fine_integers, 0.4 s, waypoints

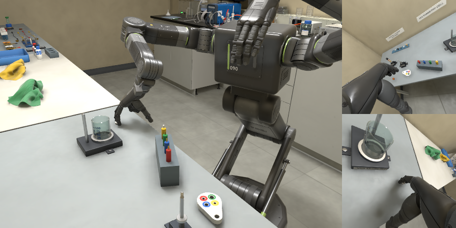R 492 -230 22, -22 9 -97, 42 -89 -17, 96, tips 16 -12 123, 30 109 120, 3 131 120, -8 23 82, -29 52 90. L 477 178 328, 0 0 -100, -100 0 0, 96, tips 15 12 123, 21 -106 124, 4 -106 125, -13 -107 122, -28 -104 102. Base. Camera 1171 484 504, -71 -57 -42, -62 78 -1
49191,-22956,2171,-29180,-6698,2931,9600,1553,-1197,12296,2980,10886,11999,309,13063,11989,-778,2281,8226,-2908,5177,8986,47746,17769,32755,22204,-22190,-23,9600,1508,1200,12308,2108,-10565,12424,400,-10619,12530,-1252,-10690,12154,-2813,-10437,10222,0,0,0

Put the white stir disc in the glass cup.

49179,-22925,2146,-29190,-6710,2816,9600,1587,-1209,12282,2933,10856,11945,389,12653,12234,-778,2383,8092,-3208,4877,8786,47738,17851,32744,22207,-22196,-16,9600,1508,1200,12308,2108,-10565,12424,400,-10618,12530,-1252,-10690,12154,-2813,-10437,10222,0,0,0
